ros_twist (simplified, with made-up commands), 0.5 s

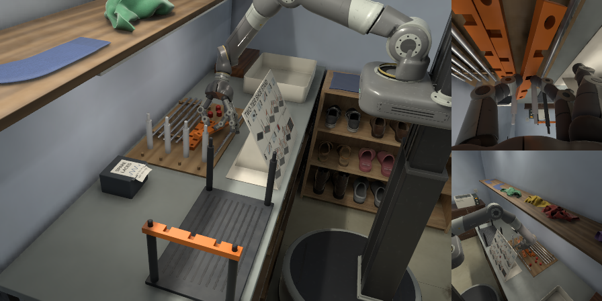R 672 -5 78, 1 56 -83, -100 6 4, 14, tips 0 -20 174, 30 97 175, 0 17 177, -30 96 176. Base. Camera 262 1267 820, 22 -81 -54, -95 -30 5

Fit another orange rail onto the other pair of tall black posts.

twist: {linear: {x: -0.006, y: 0.001, z: 0.025}, angular: {x: -0.01, y: -0.13, z: 0.18}}
gripper: {position: 0.000}
thumb: {thumb_x: 0.000, thumb_y: 0.000, thumb_z: 0.000}
index: {index_x: 0.000, index_y: -0.002, index_z: 0.000}
middle: {middle_x: 0.000, middle_y: 0.000, middle_z: 0.000}
ring: {ring_x: 0.000, ring_y: 0.000, ring_z: 0.000}
cmd_vel: {linear: {x: 0.000, y: 0.000}, angular: {z: 0.000}}
